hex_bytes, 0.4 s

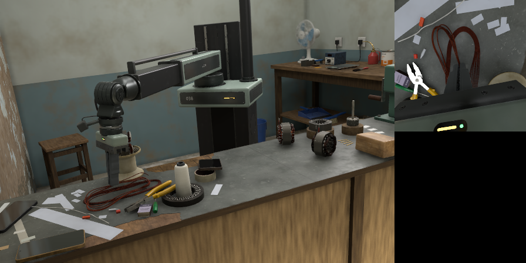R -285 407 970, -9 99 -7, -65 0 76, 3. Camera 454, -2 28 96, 100 9 0

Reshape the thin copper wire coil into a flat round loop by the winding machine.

83A7FE5FE7FE81A7FFFFF
